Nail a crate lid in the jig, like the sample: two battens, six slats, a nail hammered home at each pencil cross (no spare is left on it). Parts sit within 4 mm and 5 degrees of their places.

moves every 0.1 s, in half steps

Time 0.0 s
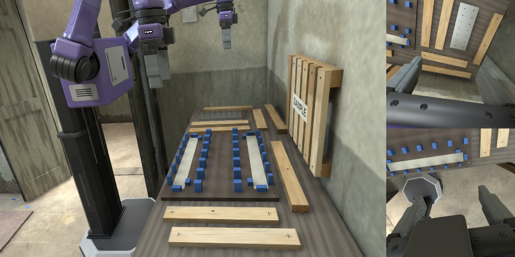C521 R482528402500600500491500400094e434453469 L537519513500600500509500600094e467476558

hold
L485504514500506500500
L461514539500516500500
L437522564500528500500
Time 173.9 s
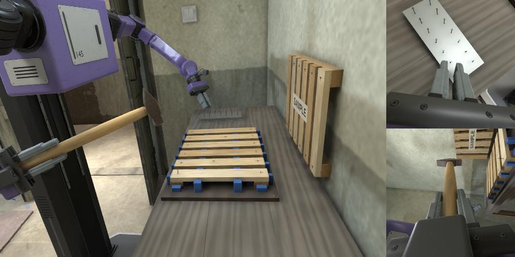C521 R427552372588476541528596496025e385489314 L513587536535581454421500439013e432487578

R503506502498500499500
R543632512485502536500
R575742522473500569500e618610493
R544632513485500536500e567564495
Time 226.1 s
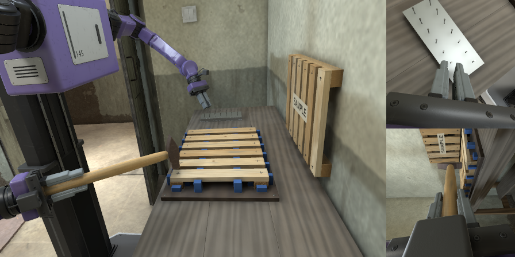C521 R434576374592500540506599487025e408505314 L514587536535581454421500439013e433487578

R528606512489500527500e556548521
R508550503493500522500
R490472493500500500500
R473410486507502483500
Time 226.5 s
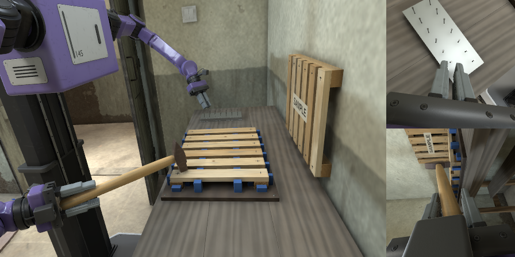C521 R438584375591502540504599486035e413511317 L513587536535581454421500439013e433487578

R461378486511502473500
R456366482514502469500e419418474
R456354482517500461500e386412483
R461368486517500461500e366414498
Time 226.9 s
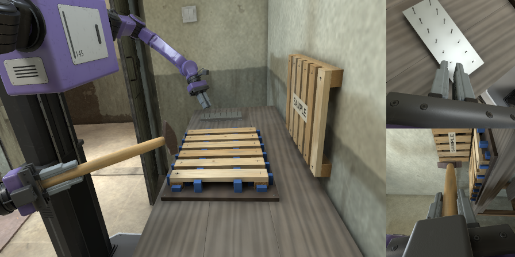C521 R432565373591486540518598492025e401500313 L513587536535581454421500439013e433487578

R474408492510500471500e392438506
R491468499503500488500e469478503
R514540505497500508500e561530496
R530596509490500525500e617562495
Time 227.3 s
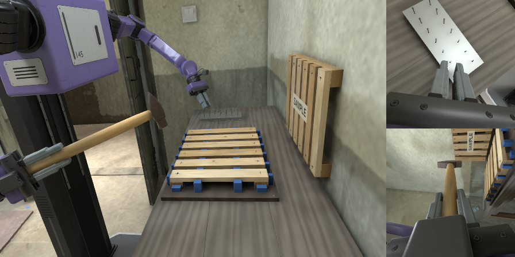C521 R429556372589478539526596495025e390494313 L513587537535581454421500439013e432487578

R541634514485500536500e626576504
R544646518483500539500e611578515
R541650518483500539500e594574523
R532624517487500530500e570558521
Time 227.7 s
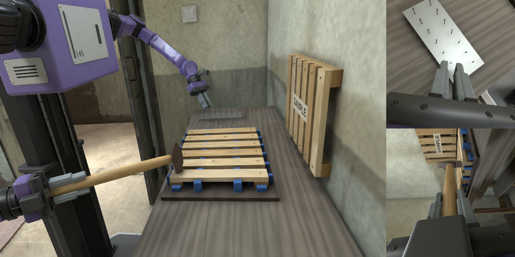C521 R436577374592500540506599487026e408506314 L514587536535581454421500439013e433487578

R505536503498500511500e517512504
R476434489505500489500e460450480
R456348480514500466500e410406468
R441306477521502451500e356378477
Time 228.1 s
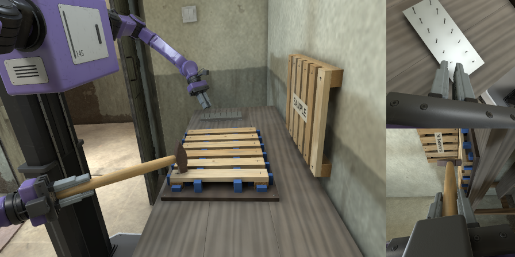C521 R435575374591495540510599489026e407506314 L514587536535581454421500439013e433487578

R447328486520500453500e359396491
R463388490512500465500e401430503
Re455466506
Re487488505
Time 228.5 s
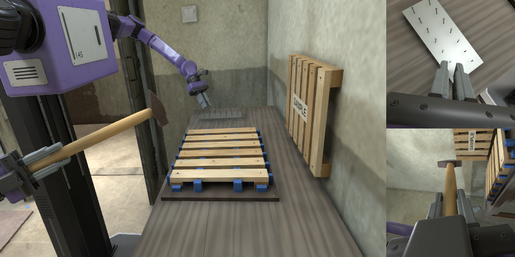C521 R428554372589475539529596496025e388493313 L513587536535581454421500439013e432488578

Re503498499
Re508500498
Re510498500
Re508498498
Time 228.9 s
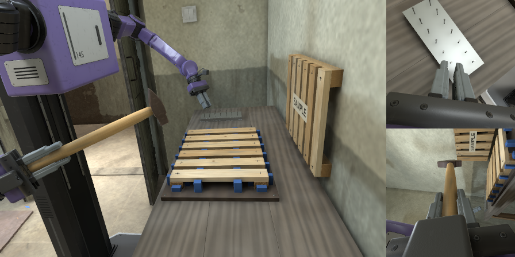C521 R428554372589475539529596496025e387493313 L514587536535581454421500439013e432487578

Re508498498
Re508498498
Re508498498
Re508498498
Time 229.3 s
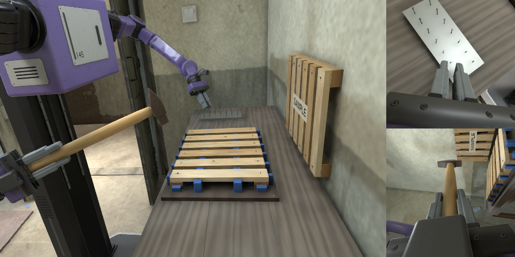C521 R428554372589475539529596496025e387493313 L514587536535581454421500439013e432487578

R502494501e510496500
R509496501502502497500e512496501
R516498501e511496498
R526500501501502498500e511496498
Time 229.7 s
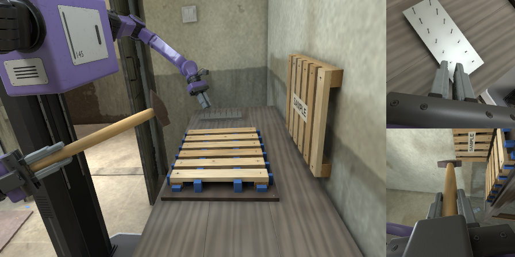C521 R430555372589476538528596496025e387493313 L514587536535581454421500439013e432487578

R535502502500502500500e511496498
R542504502499502502500e508494498
R548506504499504502500e506492499
R554506506498504503500e503494499
